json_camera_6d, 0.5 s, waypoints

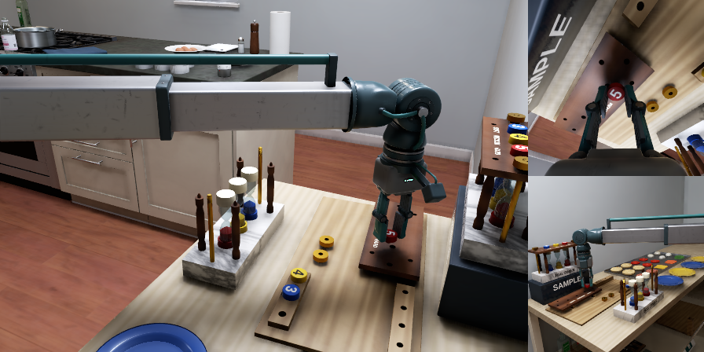R 222 95 773, -2 90 43, -95 12 -29, 26. Base. Camera 488, 1 -90 -43
{"arm": {"position": [0.222, 0.095, 0.773], "rotation": [0.313, 0.410, -0.857, -0.950, 0.116, -0.291], "gripper": 0.026}, "base": [0.000, 0.000, 0.000]}

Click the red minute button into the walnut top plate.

{"arm": {"position": [0.234, 0.101, 0.786], "rotation": [0.312, 0.411, -0.856, -0.950, 0.120, -0.289], "gripper": 0.015}, "base": [0.000, 0.000, 0.000]}
